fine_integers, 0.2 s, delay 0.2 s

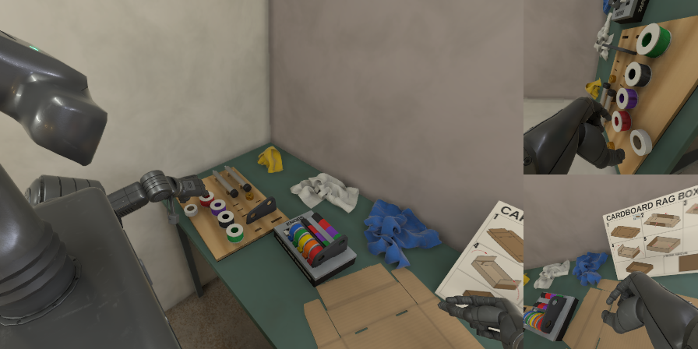R 518 -236 210, -5 78 -62, 96 -14 -26, 3, tips 15 33 124, 16 60 125, 6 44 74, -10 40 66, -21 39 60. L 312 501 98, 12 57 -81, -98 21 0, 37, tips 15 -11 125, 15 -83 126, 7 -43 74, -9 -40 66, -21 -39 60. Base. Camera 71 -235 741, 48 64 -60, 79 -61 -3
51805,-23588,21048,-18443,-14005,-6185,346,1488,3327,12412,1590,5968,12504,624,4377,7437,-969,4027,6638,-2111,3923,5977,31220,50123,9800,-16380,20304,5291,3696,1452,-1107,12466,1488,-8268,12584,655,-4337,7425,-950,-4007,6600,-2117,-3887,5967,0,0,0

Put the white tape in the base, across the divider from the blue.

51807,-23607,21046,-18443,-13991,-6173,348,1512,3261,12386,1594,5963,12485,621,4405,7431,-972,4028,6643,-2062,3927,5918,29710,52153,6595,-15233,19192,6315,3677,1463,-1076,12468,1490,-8286,12585,656,-4337,7436,-956,-4006,6551,-2055,-3874,5899,8,-3,-2
